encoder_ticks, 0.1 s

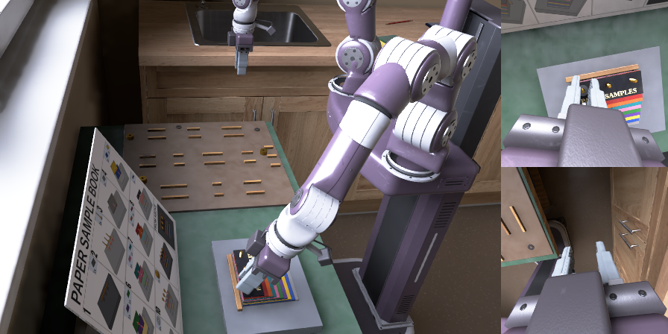R joints 39 13 24 102 0 40 -39, 342 -418 942, 0 0 -100, 0 -100 0, 37. L joints 36 10 63 67 41 31 -91, 465 386 872, 40 -14 -91, -35 -94 -1, 16. Torso joints 668. Base. Camera 623 941 1555, -20 -79 -59, -98 19 8
2494,2201,2324,3207,2050,2509,1602,37,2456,2157,2767,2814,2519,2406,1017,16,668,0,0,2048

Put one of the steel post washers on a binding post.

2493,2202,2324,3207,2049,2509,1602,37,2455,2158,2767,2815,2518,2406,1018,28,668,0,0,2048
